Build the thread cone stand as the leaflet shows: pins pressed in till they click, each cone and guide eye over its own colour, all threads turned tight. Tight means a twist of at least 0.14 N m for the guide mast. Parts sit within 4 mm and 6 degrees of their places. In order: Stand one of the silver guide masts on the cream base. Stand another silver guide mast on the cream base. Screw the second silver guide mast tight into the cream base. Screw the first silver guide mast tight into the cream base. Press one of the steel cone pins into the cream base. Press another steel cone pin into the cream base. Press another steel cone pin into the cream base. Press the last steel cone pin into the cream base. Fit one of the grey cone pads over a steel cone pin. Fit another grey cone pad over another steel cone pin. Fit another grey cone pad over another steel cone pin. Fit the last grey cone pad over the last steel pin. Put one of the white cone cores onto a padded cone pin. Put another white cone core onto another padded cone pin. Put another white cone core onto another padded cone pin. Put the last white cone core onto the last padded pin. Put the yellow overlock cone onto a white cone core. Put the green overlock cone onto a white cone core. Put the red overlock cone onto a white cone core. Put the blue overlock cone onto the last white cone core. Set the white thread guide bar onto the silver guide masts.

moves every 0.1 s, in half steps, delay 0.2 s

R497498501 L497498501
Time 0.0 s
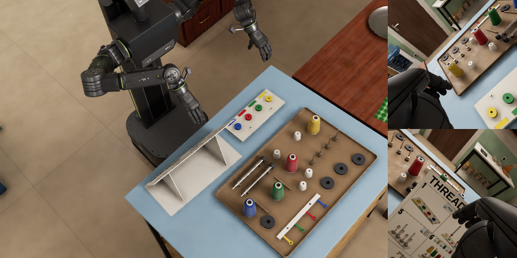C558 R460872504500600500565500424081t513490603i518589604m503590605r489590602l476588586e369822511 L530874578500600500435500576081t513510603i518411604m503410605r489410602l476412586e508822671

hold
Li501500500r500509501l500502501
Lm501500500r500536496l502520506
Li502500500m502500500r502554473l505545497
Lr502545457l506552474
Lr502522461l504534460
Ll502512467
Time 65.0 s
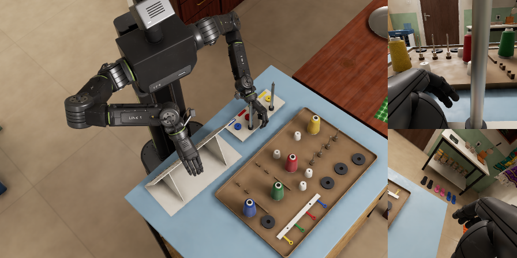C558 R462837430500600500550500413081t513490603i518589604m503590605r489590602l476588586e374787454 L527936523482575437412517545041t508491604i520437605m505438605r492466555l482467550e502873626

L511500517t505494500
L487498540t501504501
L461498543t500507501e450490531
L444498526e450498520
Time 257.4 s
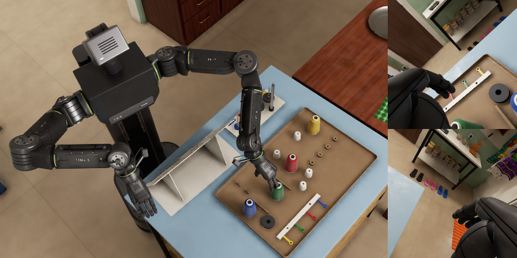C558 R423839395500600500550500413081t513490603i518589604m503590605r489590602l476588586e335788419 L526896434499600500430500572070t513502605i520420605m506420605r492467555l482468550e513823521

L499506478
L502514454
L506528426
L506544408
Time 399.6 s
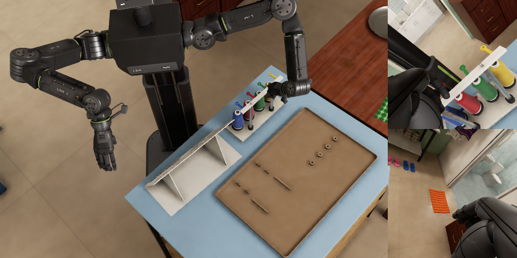C558 R398815427500600500505500400081t513490603i518589604m503590605r489590602l476588586e330764488 L545878520498600502567503426028t513488590i513433592m505463562r491466555l482467550e549785552

hold
hold
hold
hold
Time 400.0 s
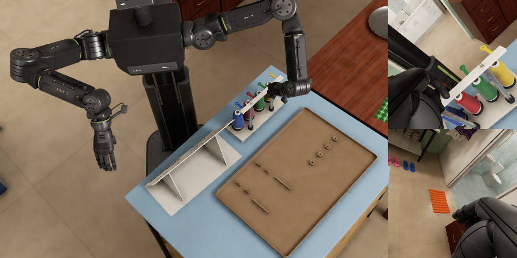C558 R398815427500600500505500400081t513490603i518589604m503590605r489590602l476588586e330764488 L545878520498600502567503426028t513488590i513433592m505463562r491466555l482467550e549785552

hold
hold
hold
hold
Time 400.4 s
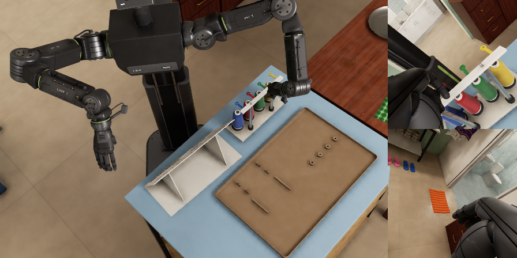C558 R398815427500600500505500400081t513490603i518589604m503590605r489590602l476588586e330764488 L545878520498600502567503426028t513488590i513433592m505463562r491466555l482467550e549785552

done
